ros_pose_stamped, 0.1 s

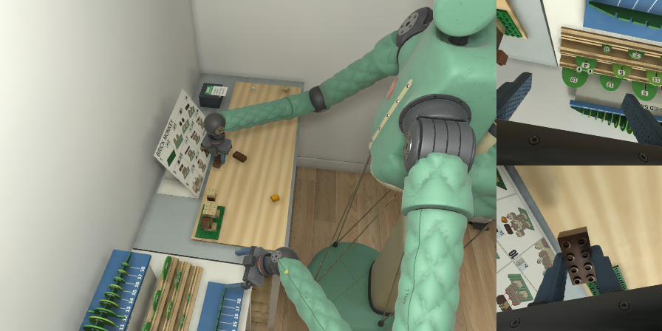R 728 -79 925, 0 0 -100, -99 12 0, 31. L 533 393 950, 77 0 -64, 0 100 0, 110. Base. Camera 358 891 2112, 16 -62 -77, -97 -23 -1
right_pose: {position: {x: 0.7279, y: -0.0790, z: 0.9254}, orientation: {x: 0.663, y: -0.749, z: 0.002, w: 0.001}}
right_gripper: {position: 0.0306}
left_pose: {position: {x: 0.5334, y: 0.3930, z: 0.9503}, orientation: {x: 0.001, y: 0.906, z: -0.001, w: 0.422}}
left_gripper: {position: 0.1100}
base: {forward: 0.0000, left: 0.0000, turn_left: 0.000}

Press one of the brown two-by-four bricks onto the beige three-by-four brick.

right_pose: {position: {x: 0.7235, y: -0.0231, z: 0.9365}, orientation: {x: 0.682, y: -0.731, z: -0.002, w: -0.001}}
right_gripper: {position: 0.0000}
left_pose: {position: {x: 0.5334, y: 0.3929, z: 0.9503}, orientation: {x: 0.001, y: 0.906, z: -0.001, w: 0.422}}
base: {forward: 0.0000, left: 0.0002, turn_left: 0.000}
